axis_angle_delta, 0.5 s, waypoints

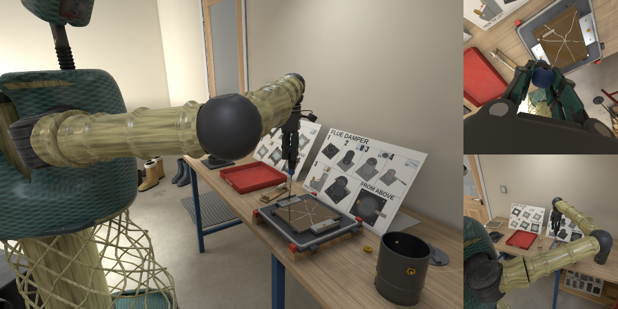R 759 -25 254, 0 0 -100, -39 -92 0, 31. Base. Camera 522 -894 568, 3 94 -33, 100 -5 -6

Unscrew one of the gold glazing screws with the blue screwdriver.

position: 0.0 0.0 -0.9; rotation: 0.00 0.00 -1.00 20.4; gripper: 2.2
base: 0.0 0.0 0.0
